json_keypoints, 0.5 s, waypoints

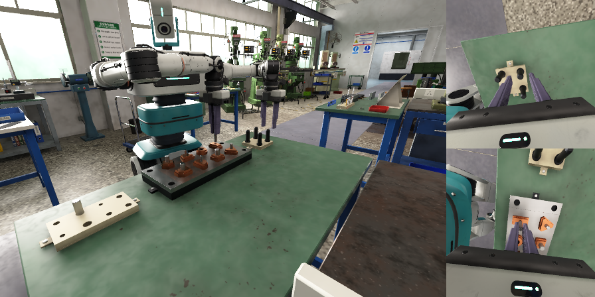R 267 90 937, 0 0 -100, 98 18 0, 10. L 307 377 920, 0 0 -100, 98 18 0, 48. Base. Camera 966 -387 1184, -75 55 -36, 60 80 -2
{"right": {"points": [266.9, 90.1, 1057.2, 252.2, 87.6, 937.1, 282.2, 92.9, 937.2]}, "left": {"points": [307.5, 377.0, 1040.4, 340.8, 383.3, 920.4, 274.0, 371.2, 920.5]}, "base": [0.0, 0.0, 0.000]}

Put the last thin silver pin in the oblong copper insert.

{"right": {"points": [266.6, 90.0, 1048.3, 257.1, 88.4, 928.2, 276.8, 92.0, 928.3]}, "left": {"points": [307.4, 377.1, 1040.4, 340.7, 383.3, 920.4, 274.0, 371.2, 920.4]}}
